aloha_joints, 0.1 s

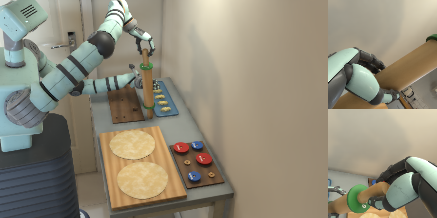R joints 129 18 -87 63 130 -125 152, 531 60 350, 9 3 -100, 76 -65 5, 25, tips 12 20 105, 18 57 106, 3 58 105. L joints 40 17 -5 69 144 -78 32, 547 70 179, -42 -87 26, -91 42 -7, 39, tips 15 -13 105, 18 -64 105, 3 -64 106. Torso joints 261. Base. Camera 139 -1233 979, 29 78 -56, 94 -33 3
[0.695, 0.303, -0.096, 1.198, 2.511, -1.356, 0.561, 0.48, 0.015, -0.013, 0.105, 0.018, -0.064, 0.105, 0.003, -0.064, 0.106, 2.257, 0.322, -1.524, 1.100, 2.272, -2.187, 2.653, 0.31, 0.012, 0.020, 0.105, 0.018, 0.057, 0.106, 0.003, 0.058, 0.105, 0.261, 0.000, 0.000, 0.000]

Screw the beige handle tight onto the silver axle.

[0.695, 0.305, -0.096, 1.194, 2.510, -1.357, 0.563, 0.30, 0.015, -0.038, 0.098, 0.017, -0.050, 0.102, 0.003, -0.055, 0.103, 2.257, 0.320, -1.523, 1.097, 2.271, -2.187, 2.651, 0.45, 0.013, 0.013, 0.105, 0.018, 0.065, 0.106, 0.003, 0.065, 0.105, 0.261, 0.000, 0.000, 0.000]
